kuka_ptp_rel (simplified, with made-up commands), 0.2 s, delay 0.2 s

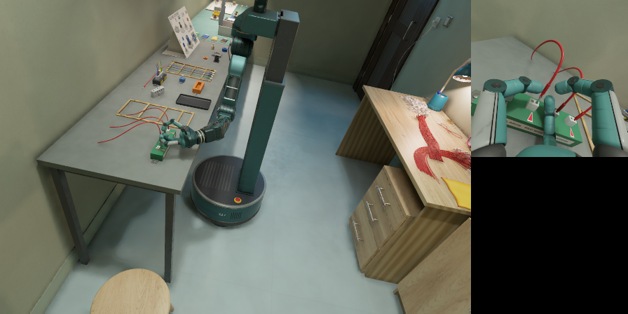R joints -87 23 83 -70 -52 154, 333 496 883, 100 -1 -6, -1 -100 6, 19, tips 0 -20 137, 16 9 136, -13 8 135. Torso joints 526. Base. Camera -4 1475 1620, 0 -78 -62, -98 -13 16

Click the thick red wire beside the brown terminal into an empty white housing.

PTP_REL {A1 0.02, A2 0.08, A3 0.43, A4 0.83, A5 -0.30, A6 -0.39}
GRIP(29.7)
SET_middle({middle_x -0.9, middle_y 0.9, middle_z 0.6})
